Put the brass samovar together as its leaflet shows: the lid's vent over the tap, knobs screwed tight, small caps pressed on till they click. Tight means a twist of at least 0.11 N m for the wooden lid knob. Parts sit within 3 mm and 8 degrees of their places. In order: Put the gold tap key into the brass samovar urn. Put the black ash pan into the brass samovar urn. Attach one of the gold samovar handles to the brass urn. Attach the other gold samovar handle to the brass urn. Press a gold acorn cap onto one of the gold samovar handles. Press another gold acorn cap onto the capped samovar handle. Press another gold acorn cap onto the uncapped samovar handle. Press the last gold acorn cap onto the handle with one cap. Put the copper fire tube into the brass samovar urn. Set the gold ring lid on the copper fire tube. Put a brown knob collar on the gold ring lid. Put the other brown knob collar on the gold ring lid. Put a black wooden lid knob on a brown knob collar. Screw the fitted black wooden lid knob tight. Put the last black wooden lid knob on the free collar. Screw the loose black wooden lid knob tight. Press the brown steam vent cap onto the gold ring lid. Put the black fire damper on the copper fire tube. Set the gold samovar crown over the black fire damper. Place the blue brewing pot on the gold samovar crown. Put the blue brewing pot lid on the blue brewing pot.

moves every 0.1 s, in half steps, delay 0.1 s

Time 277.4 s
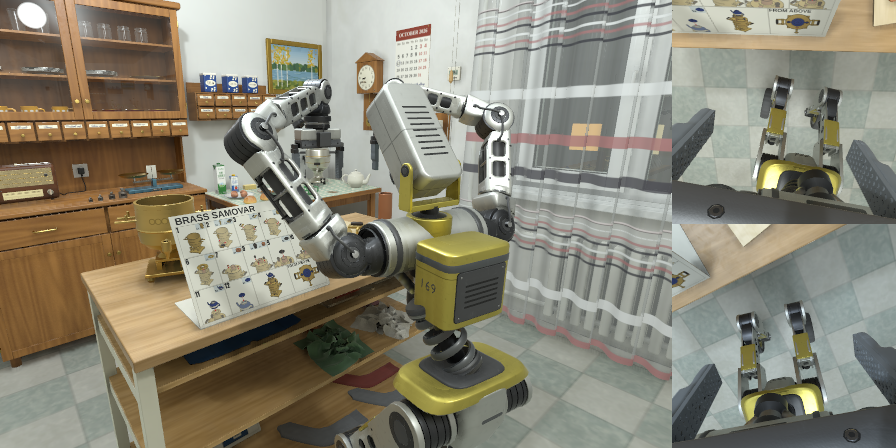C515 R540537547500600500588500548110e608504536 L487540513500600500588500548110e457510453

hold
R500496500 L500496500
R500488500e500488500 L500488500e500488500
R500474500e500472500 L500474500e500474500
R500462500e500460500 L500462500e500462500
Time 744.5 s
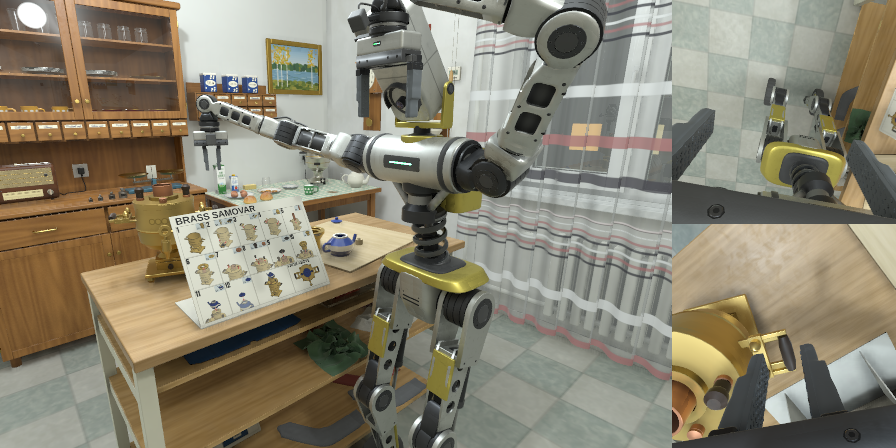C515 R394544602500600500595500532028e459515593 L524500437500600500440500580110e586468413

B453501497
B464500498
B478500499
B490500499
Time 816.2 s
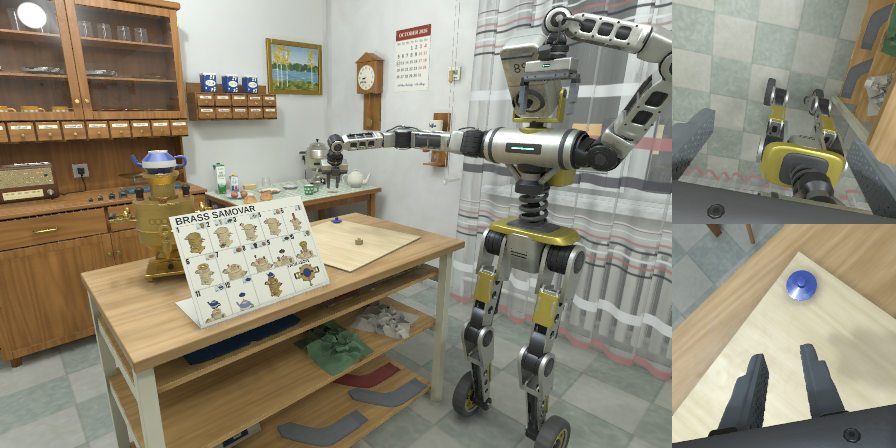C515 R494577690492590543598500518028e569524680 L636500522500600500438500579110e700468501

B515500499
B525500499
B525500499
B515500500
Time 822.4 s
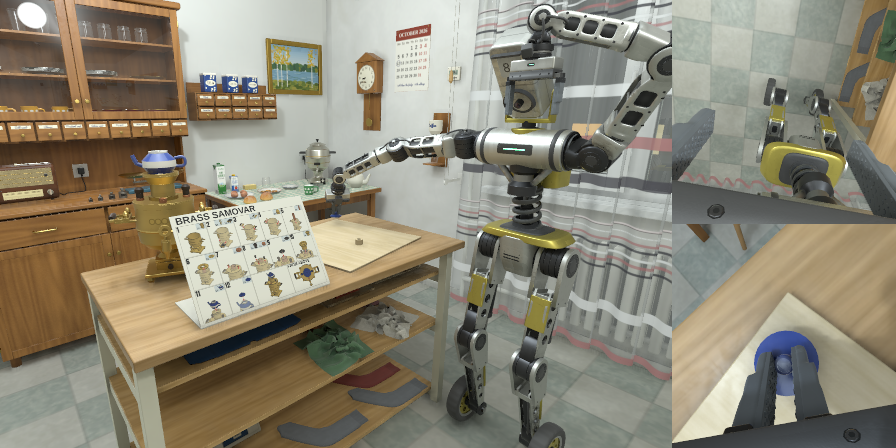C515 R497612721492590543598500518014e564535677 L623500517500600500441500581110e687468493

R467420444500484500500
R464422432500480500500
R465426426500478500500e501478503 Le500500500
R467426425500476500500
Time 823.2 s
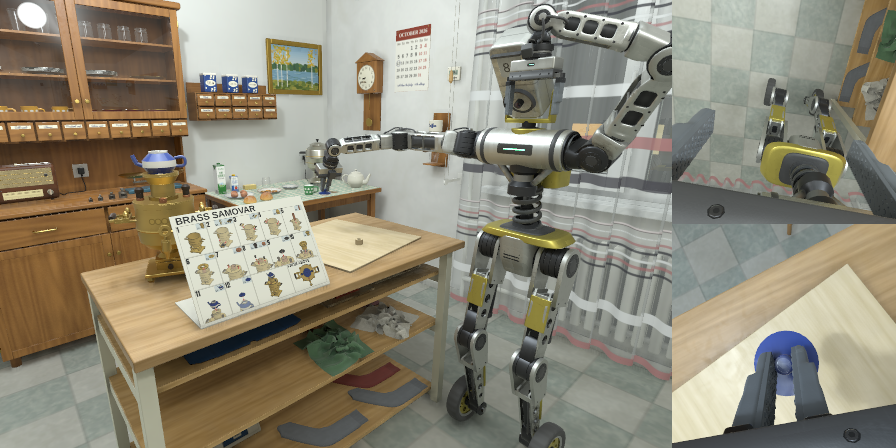C515 R485579693479590538588500547014e567525681 L623500517500600500441500581110e687468493

R495412432500472500500
R501410437500472500500
R508410440500472500500
R516408444500470500500
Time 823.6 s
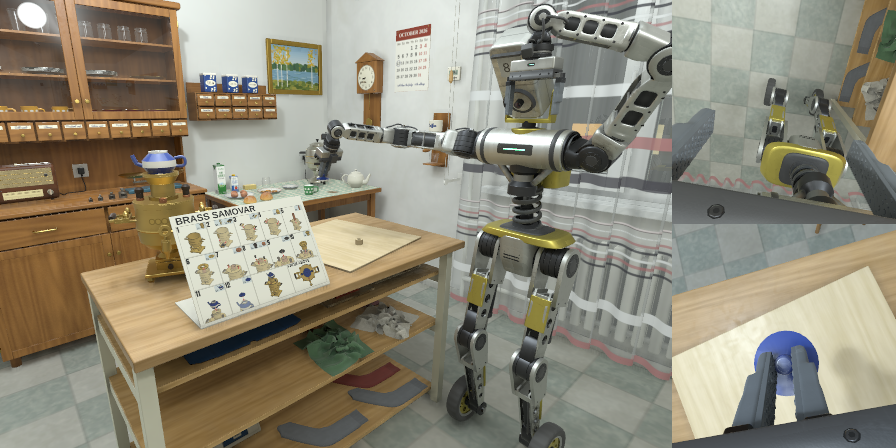C515 R484560679472590534577500564014e567523681 L623500517500600500441500581110e687468493

R520406448501470498500
R527406453501470498500
R530408452500470500500
R521408446500470500500e496472489
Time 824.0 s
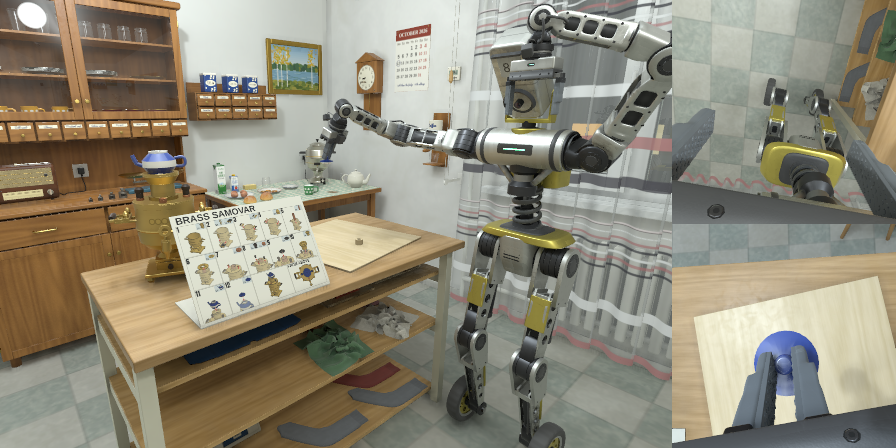C515 R489540668465590527561500579014e567520681 L623500516500600500441500581110e687468493

R510410441500472500500e486458477
R501420442500476500500
R497434446500478500500
R494450458500484500500
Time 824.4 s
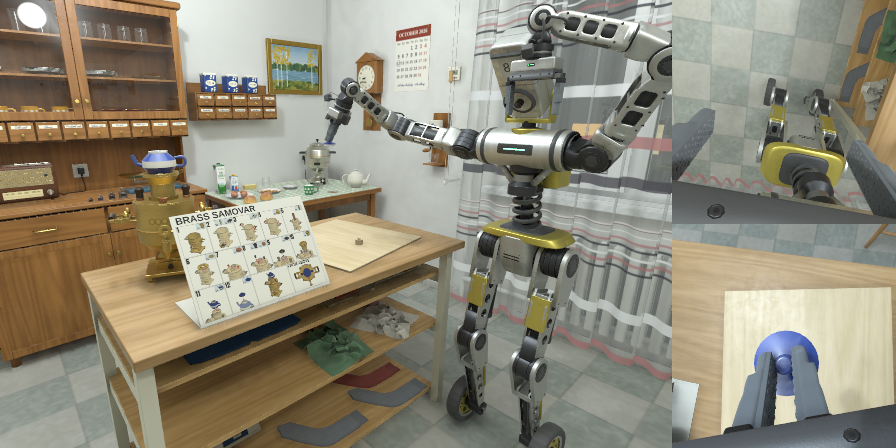C515 R491522656461590519544500590014e565513677 L623500516500600500441500581110e687468493

R497464472500490500500
R499482487500494500500
hold
hold
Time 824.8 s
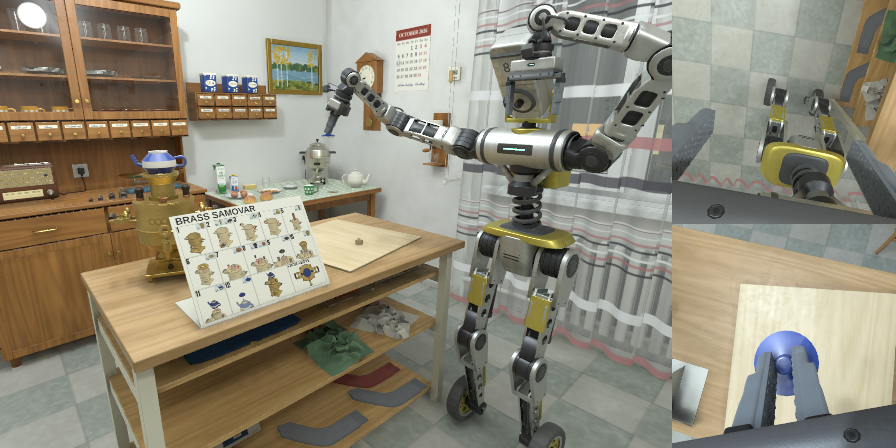C515 R490516651459590517538500593014e563508672 L623500517500600500441500581110e687468493

hold
R498500499
B503500500
R500500500 B511500501
B522500502
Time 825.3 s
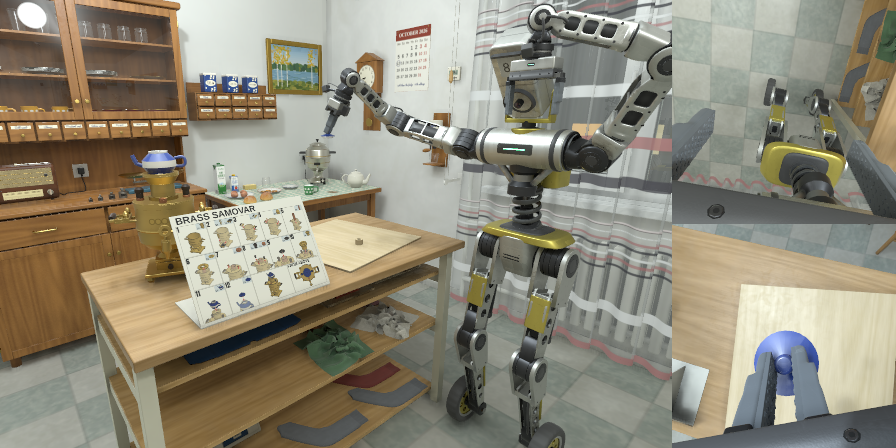C515 R489516650459590516538500593014e562508672 L623499516500600500441500581110e687468493

B534500503
B545500504
B554500505
B561500505
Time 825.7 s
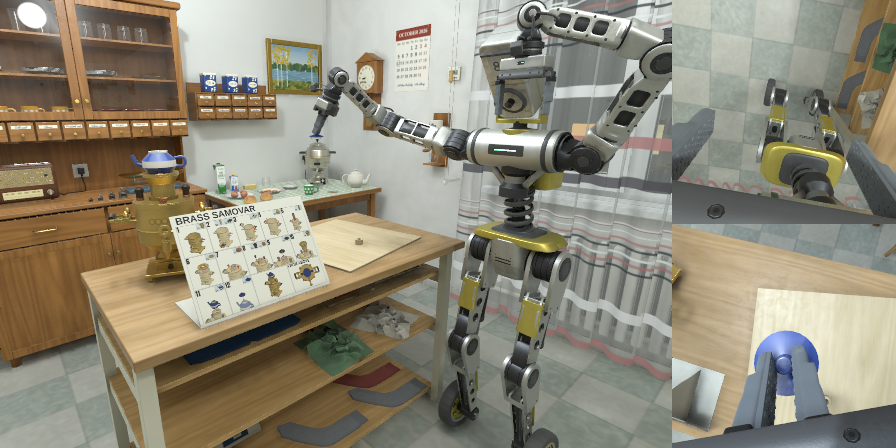C515 R474516637459590516537500593014e546508659 L609499505500600500440500580110e673468482

B565501505
B567501505
B566500506
B563500506
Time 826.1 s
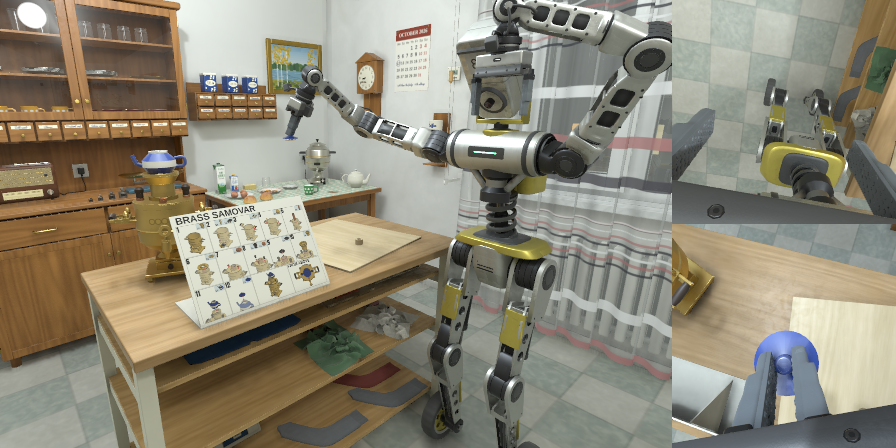C515 R453516620459590516535500594014e528508645 L590500489500600500439500579110e657468469

B558500505
B552500504
B543500503
B532500503
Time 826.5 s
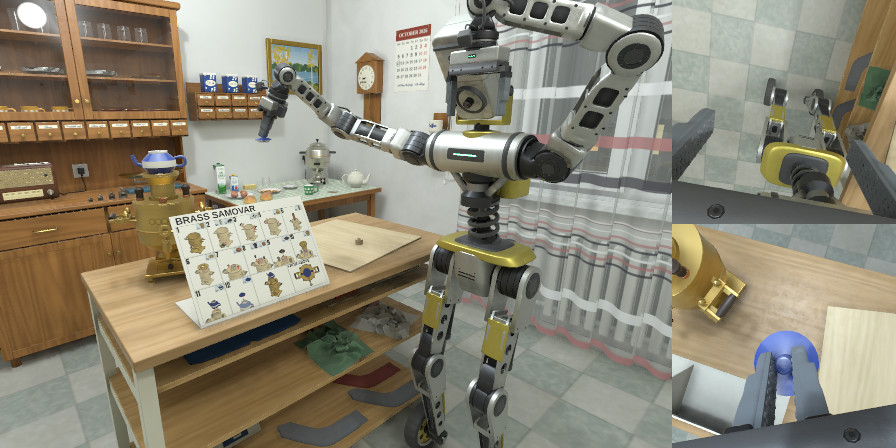C515 R433516602459590515534500594014e507508628 L572500473500600500438500579110e639468454

B521500502
B510500501
B507500500
B514500500
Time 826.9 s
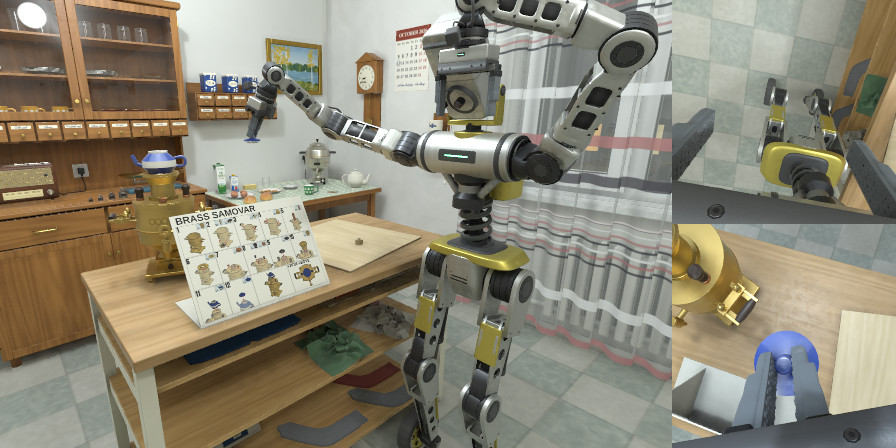C515 R427516597459590515534500594014e499508621 L566500468500600500438500578110e631468448

B527500499
B540500499
B550500499
B558500498
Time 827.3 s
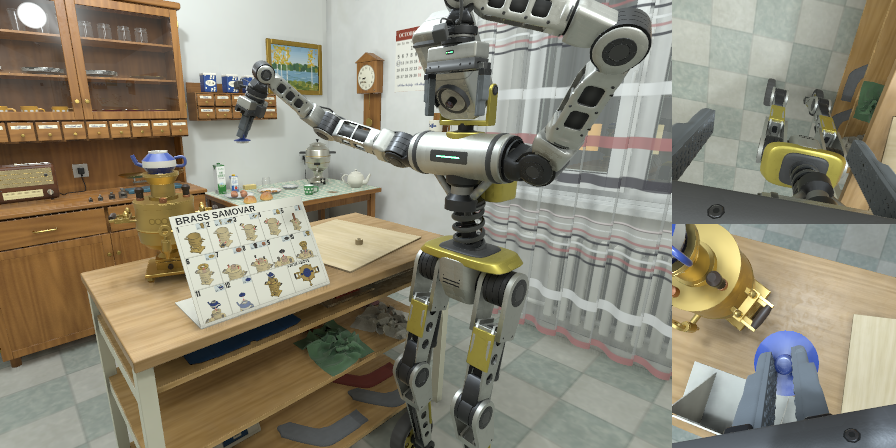C515 R417516589459590515534500594014e491508616 L557500461500600500438500578110e624468442

B563500498
B567500498
B567500498
B565500498
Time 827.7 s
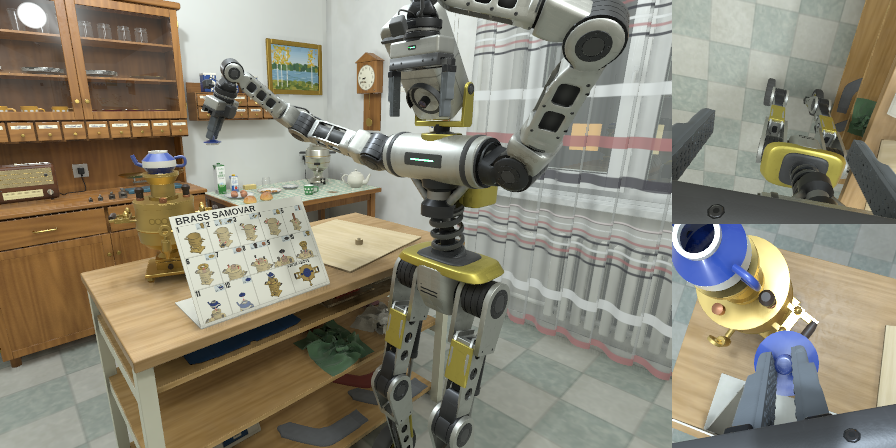C515 R396516573459590515534500594014e471508600 L535500444500600500438500579110e603468425

B561500499
B556500499
B547500499
B537500499
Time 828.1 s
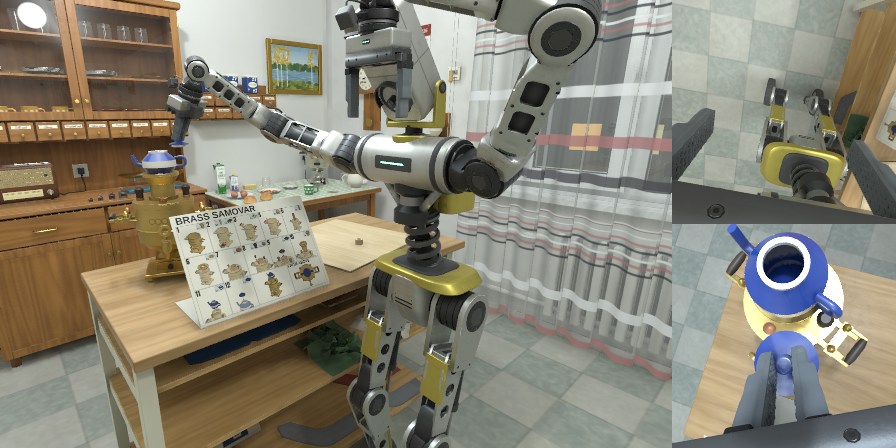C515 R376516558459590515535500594014e451508584 L514500428500600500439500579110e581468409

B526500499
B514500499
hold
hold
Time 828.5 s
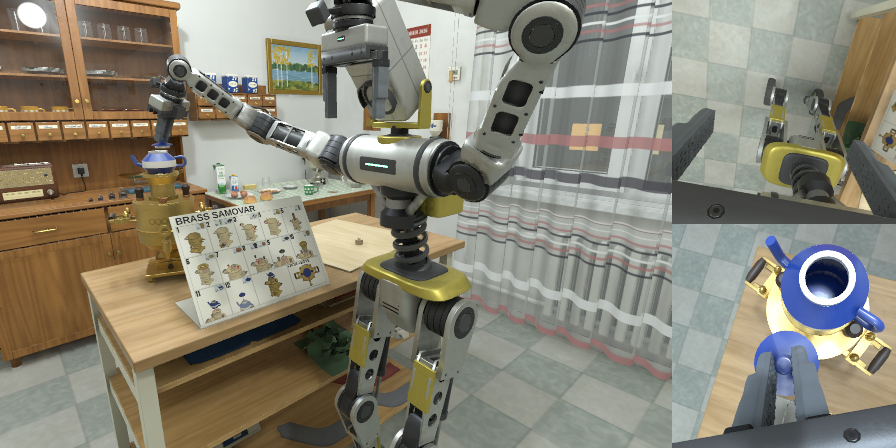C515 R369516553459590516535500594014e441508576 L506500422500600500439500579110e571468401

hold
hold
hold
hold
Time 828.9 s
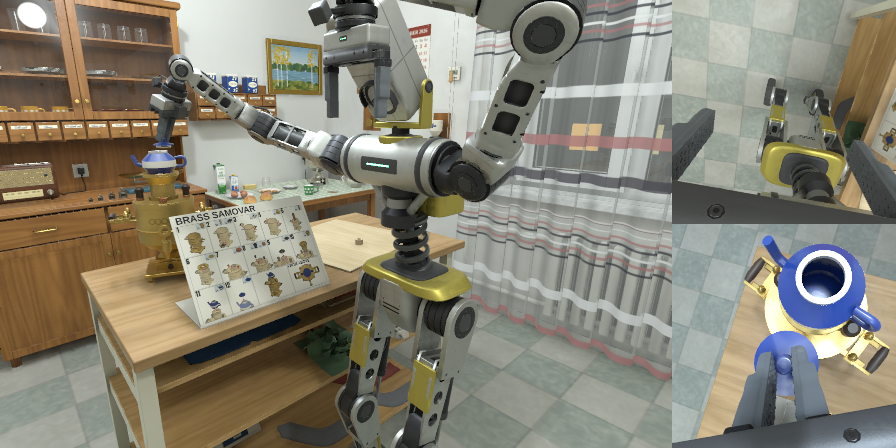C515 R369516553459590515535500594014e442508577 L507500423500600500439500579110e572468402

hold
R492500514
R479502528
R467504547
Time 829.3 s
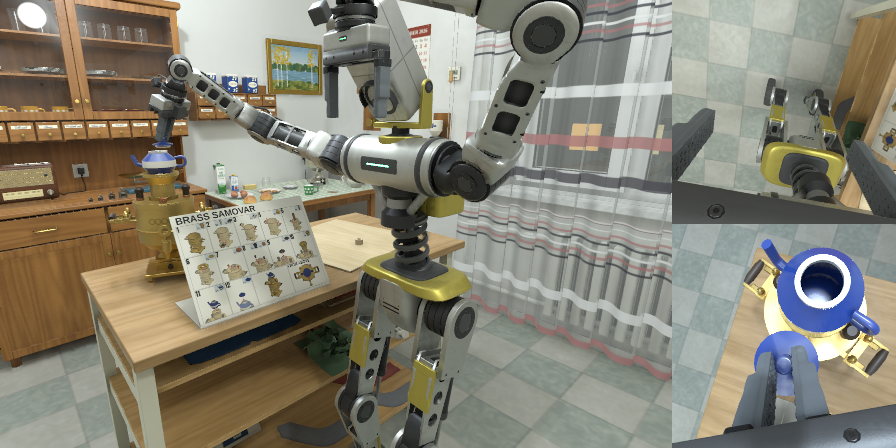C515 R368516556459590515535500594014e441508577 L507500423500600500439500579110e572468401

R459502560
R456502566
R458504562
R468510543
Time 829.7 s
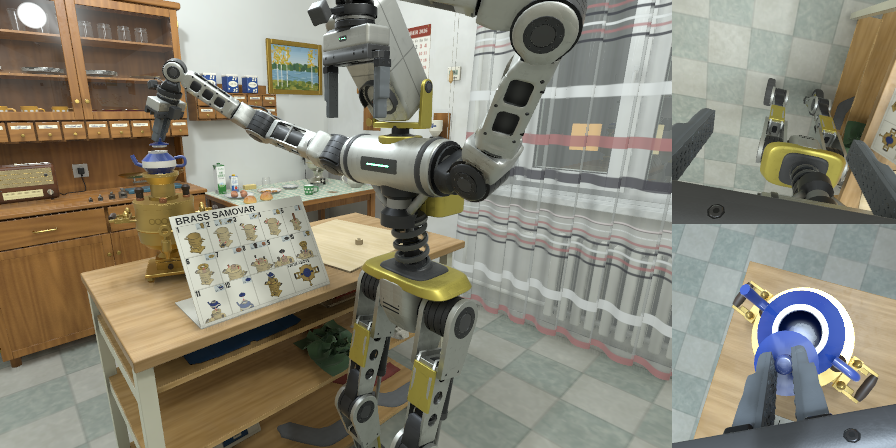C515 R360517567459590515535500594014e441507575 L507500423500600500439500579110e572468401

R483514525501498503500
R493510510
R498504504500500500500
hold
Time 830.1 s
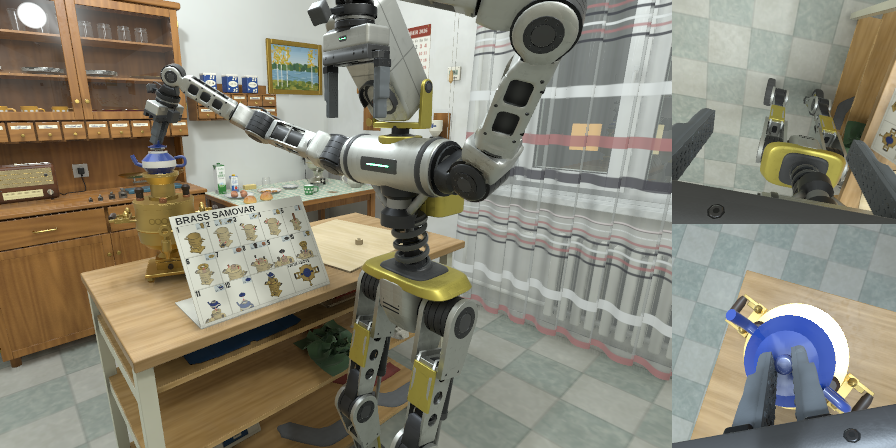C515 R356519572458590515534500594014e440508574 L507500423500600500439500579110e572468401

hold
R501500498
R502502496
R501508498
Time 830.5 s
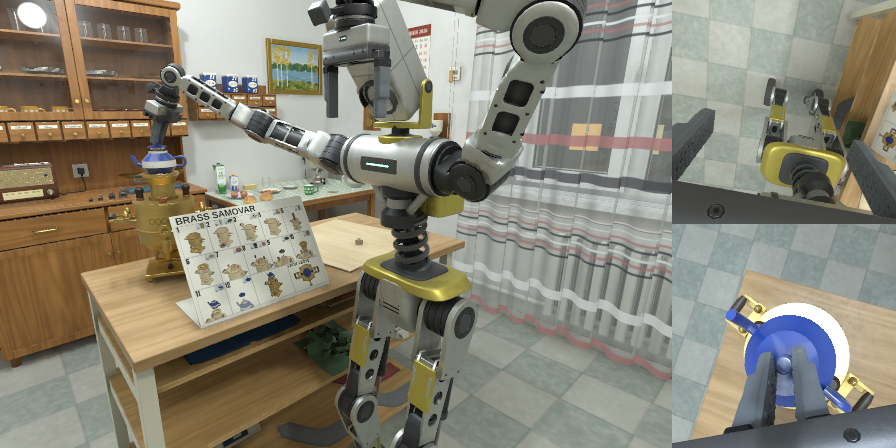C515 R356519572459590515534500594014e440507574 L507500423500600500439500579110e572468401

R500512500
R500512500
R501510498
hold
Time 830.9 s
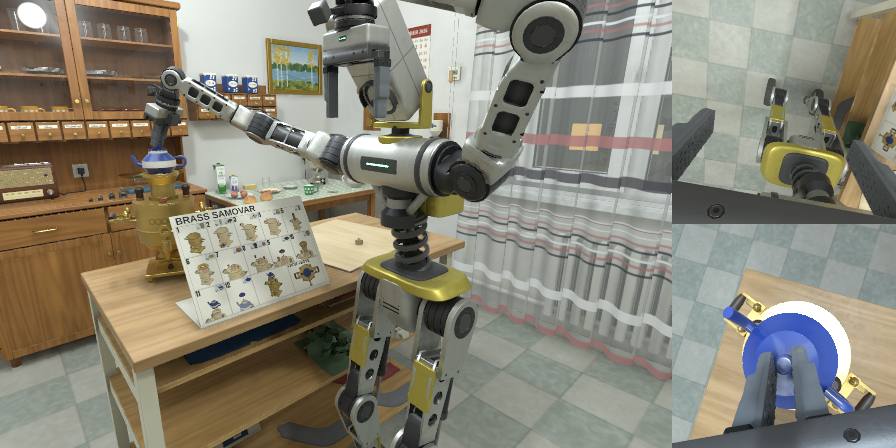C515 R357521572459590515534500594014e440509575 L507500423500600500439500579110e572468401

R500502500
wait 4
R501500503
hold
hold
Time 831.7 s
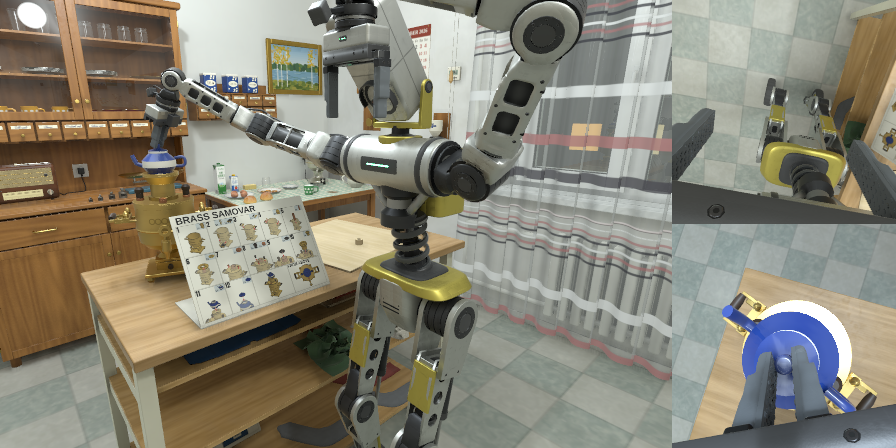C515 R357522572459590515534500594014e440509575 L507500423500600500439500579110e572468401

hold
R500500500500500500514
hold
hold
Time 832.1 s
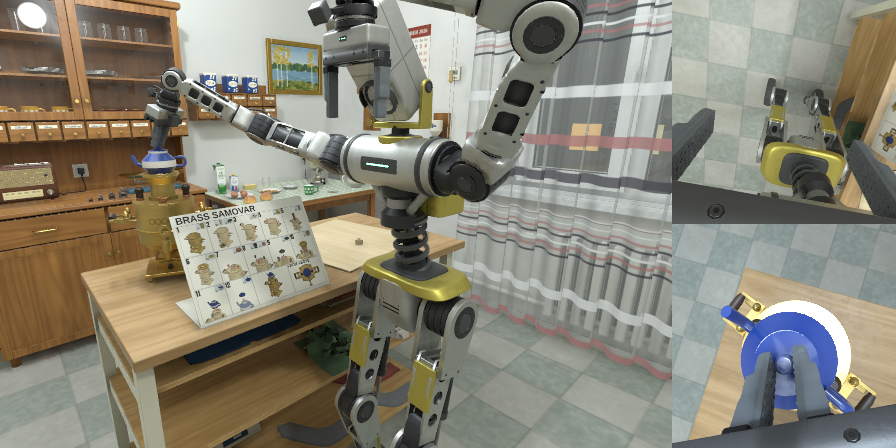C515 R357522572459590515534500594028e440509575 L507500423500600500439500579110e572468401

hold
R500498500
R500482500
R503464497
R518450484
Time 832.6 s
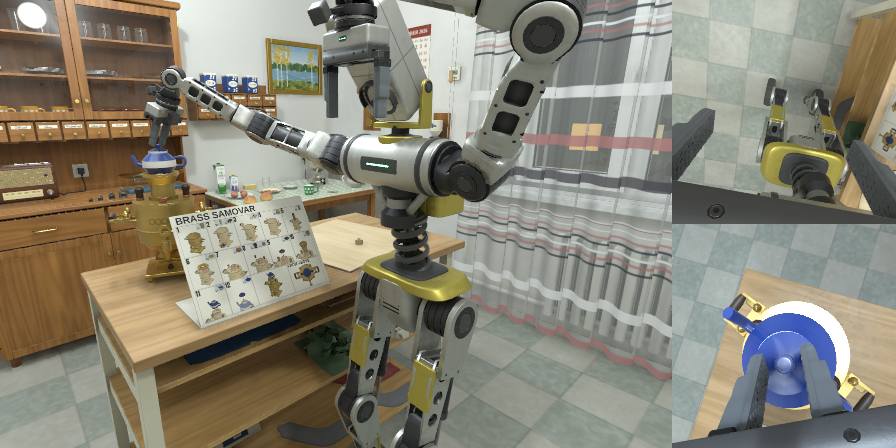C515 R357518572459590515534500594028e440507574 L507500423500600500439500579110e572468401

R538448468e508480501
R561464450e515498522
R579486438500500500540e519518537
R584498436500500500540
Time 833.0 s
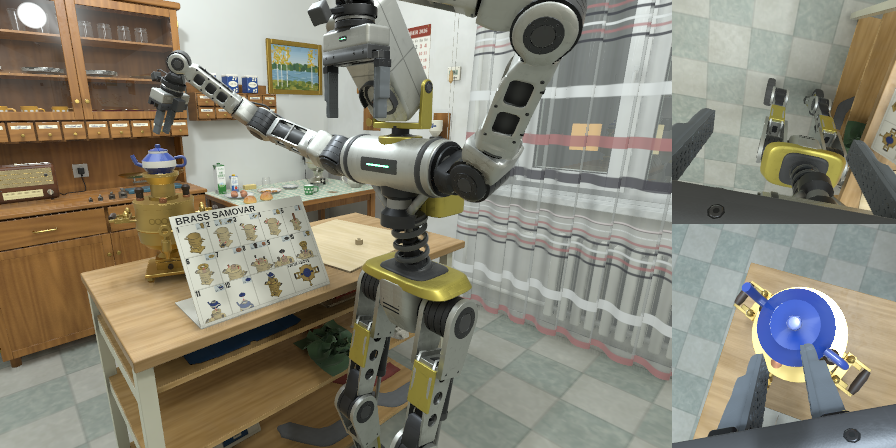C515 R366511564458590515534500594028e441505575 L507500423500600500439500579110e571468401

R582498437500500500540e516504524
R576500439499500497540e525486524
R573500442499500497535e526474520
R559500454e520476513
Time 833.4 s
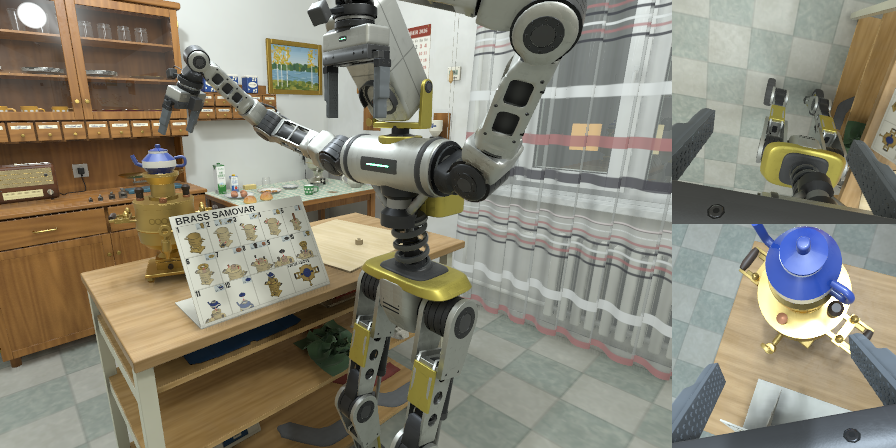C515 R383510551458589515534500594110e446507581 L507500423500600500439500579110e572468401

R543500466e513482506
R524502480e509488504
Re504494502
hold
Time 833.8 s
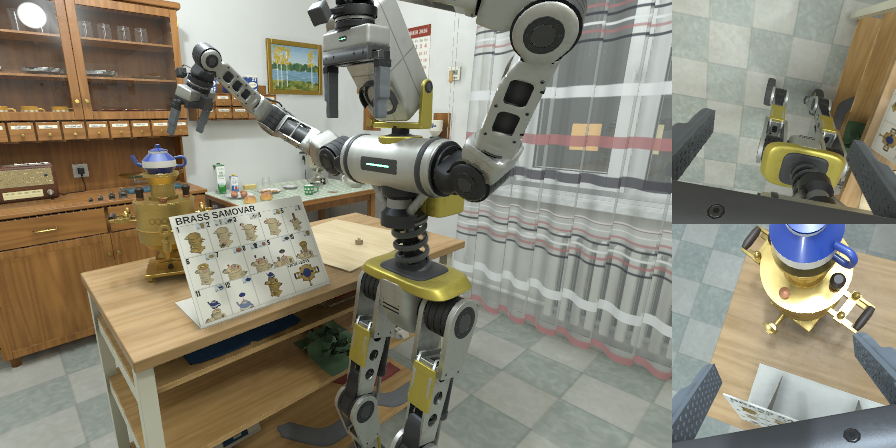C515 R391510545458590515534500594110e449503583 L507500423500600500439500579110e572468401

hold
hold
hold
hold
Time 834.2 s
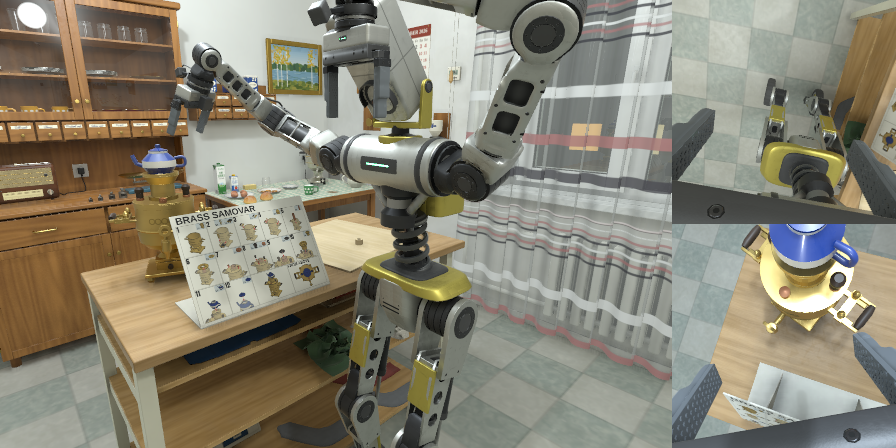C515 R391510545459590515534500594110e449503583 L507500423500600500439500579110e572468401

hold
hold
hold
hold
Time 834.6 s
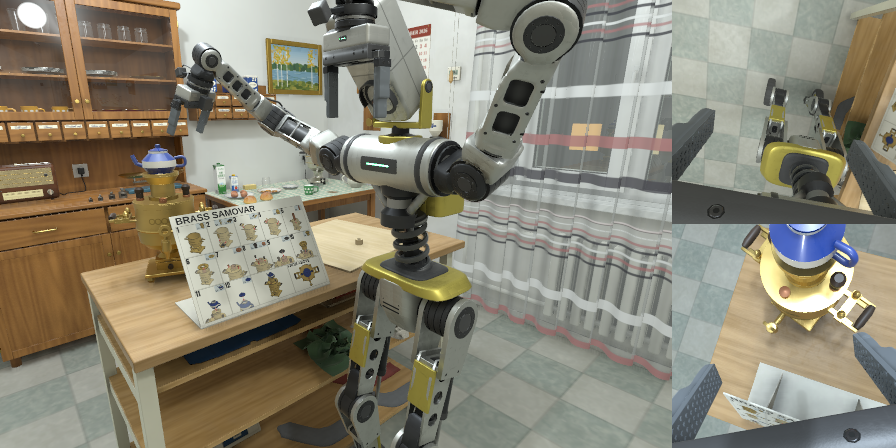C515 R391510545459590515534500594110e449503583 L507500423500600500439500579110e572468401

hold
hold
hold
hold
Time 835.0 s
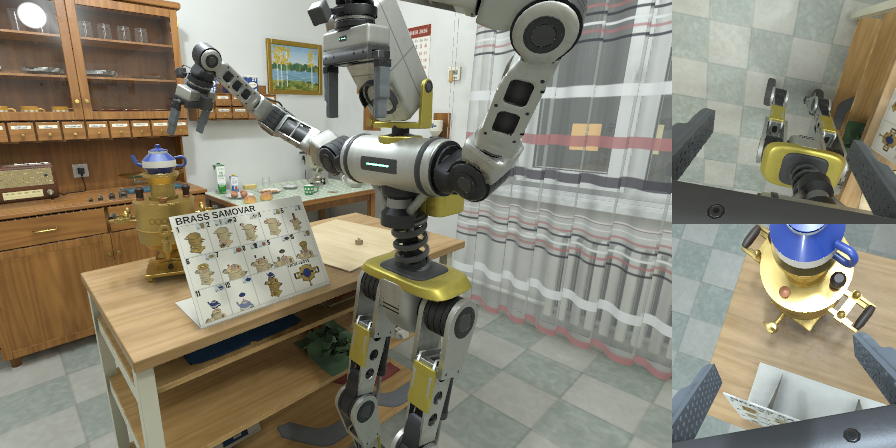C515 R391510545459590515534500594110e449503583 L507500423500600500439500579110e572468401

done
